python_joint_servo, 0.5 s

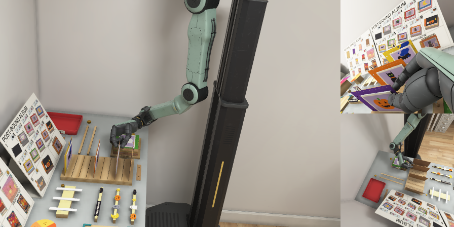R joints 42 -11 67 77 -83 -48, 369 75 100, 2 94 -34, 100 -1 3, 1, tips 20 42 149, 21 71 150, 8 52 89, -13 48 80. Torso joints 822. Base. Camera 326 1595 1071, -10 -88 -46, -99 5 12
arm.servo_j([0.734, -0.194, 1.161, 1.335, -1.457, -0.832])
arm.gripper.move(0.001)
arm.move_thumb(0.020, 0.042, 0.149)
arm.move_index(0.021, 0.071, 0.150)
arm.move_middle(0.008, 0.052, 0.089)
arm.move_ring(-0.013, 0.048, 0.080)
torso.move(0.822)
base.move(0.000, 0.000, 0.000)

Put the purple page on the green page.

arm.servo_j([0.708, -0.202, 1.156, 1.352, -1.431, -0.839])
arm.gripper.move(0.000)
arm.move_thumb(0.019, 0.044, 0.149)
arm.move_index(0.022, 0.069, 0.151)
